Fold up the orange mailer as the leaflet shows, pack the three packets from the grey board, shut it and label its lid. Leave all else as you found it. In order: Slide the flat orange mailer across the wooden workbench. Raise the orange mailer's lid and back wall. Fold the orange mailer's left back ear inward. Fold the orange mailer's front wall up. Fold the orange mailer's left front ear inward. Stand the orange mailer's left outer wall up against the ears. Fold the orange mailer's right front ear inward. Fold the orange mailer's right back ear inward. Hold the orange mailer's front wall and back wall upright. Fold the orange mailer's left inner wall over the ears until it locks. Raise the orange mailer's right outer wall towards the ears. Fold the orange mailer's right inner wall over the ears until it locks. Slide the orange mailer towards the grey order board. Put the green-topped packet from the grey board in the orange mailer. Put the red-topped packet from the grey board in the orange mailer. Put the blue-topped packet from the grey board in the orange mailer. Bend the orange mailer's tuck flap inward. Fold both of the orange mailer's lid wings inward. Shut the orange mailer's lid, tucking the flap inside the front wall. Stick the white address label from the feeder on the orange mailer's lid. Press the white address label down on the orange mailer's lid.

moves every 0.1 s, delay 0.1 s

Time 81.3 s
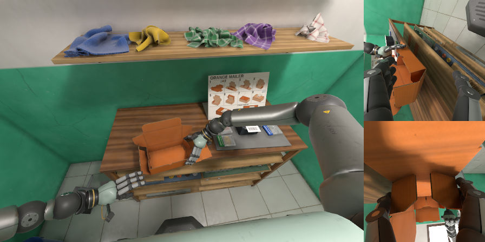C548 R505665350432571480528500404126t500426643i523572646m500573645r477578643e598564322 L445660298573557538450582474122t500571645i523431647m500431647r477431647e354562236 E493548

Rt500515504i500501500m500484504r500493503 L488508496
Rt500514504i500501500 L498502499
Rt500513504i500502500m500485504r500494503
hold
Rm500484504 Lt500496499i500507500m500507500r500506500
Rm500482505 Lt500485504i500521504m500520504r500519504
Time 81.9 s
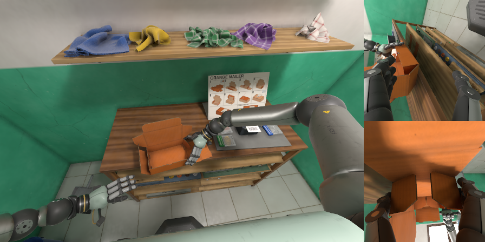C548 R505665349432571480528500404126t500426643i523575645m500573644r477579643e598564322 L438664296576553539454585475122t500571645i523431647m500431647r477431647e354562234 E493548

Lt500472506i500521504m500521504r500521504
Rt500514504i500499500m500481505r500492504 Lt500471504i500521502m500521502r500521502
Li500521501m500521501r500521501
Lt500485499i500520499m500520499r500520499
Rm500484504 Lt500488498i500517498m500517498r500517498
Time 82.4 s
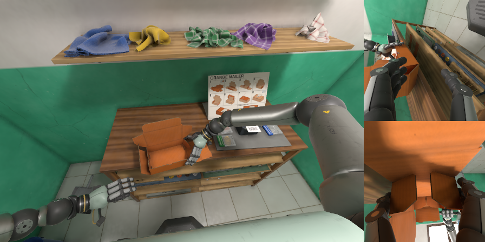C548 R505665349432571480528500404126t500426643i523575645m500573645r477579643e598564322 L438664296576553539454585475069t500544650i523457650m500457650r477456650e354562234 E493548

Lt500488497i500512497m500512497r500512497
Rt500513504i500501500m500485504r500493503 Lt500487495i500508497m500508497r500509497
Lt500490496m500505498
Rr500494503
Rm500483504
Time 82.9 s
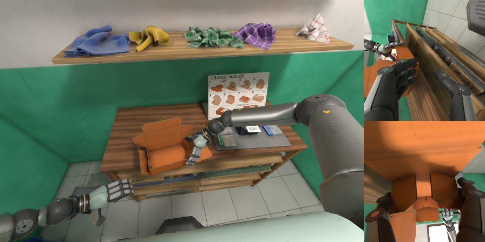C548 R505665349432571480528500404126t500426643i523575645m500573645r477579643e598564322 L439664296576553539454585475034t500528646i523476647m500476647r477476647e354562234 E493548

Rm500482505r500493503
Rm500484504 L498499506501502500500t500498500r500501500
L492499523501505500500t500495498i500502499m500502499r500503499e501502517
Rm500482505 L487499538500508499500t500499500i500501500m500501500r500501500e502504527
L485498546501510499500e504506534
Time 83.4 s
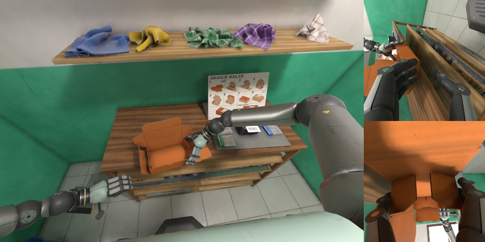C548 R505665350432571480528500404126t500426643i523576645m500573645r477579643e598564322 L436664304578552536453585478028t500523644i523477646m500478646r477478647e354563237 E493548

Rt500514504r500493503 L486499545501511499500
Ri500499500m500481505 L491498539501509499500
Rr500492504 L501497530500506500500
L516494521
L527490514500501502500
